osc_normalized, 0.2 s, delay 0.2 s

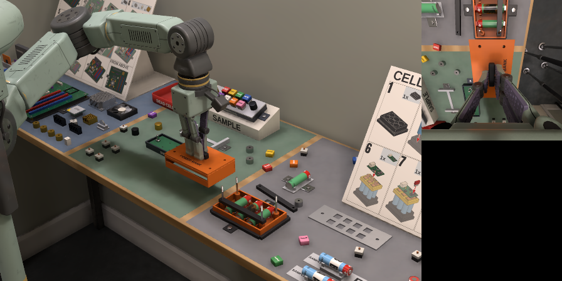R 488 -342 116, 0 -1 -100, -94 33 0, 11. Base. Camera -648 -953 856, 78 40 -49, 43 -90 -5

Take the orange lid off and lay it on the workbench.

[0.003, 0.020, -0.127, 0.000, 0.000, 0.000, 1.00, 0.000, 0.000, 0.000]
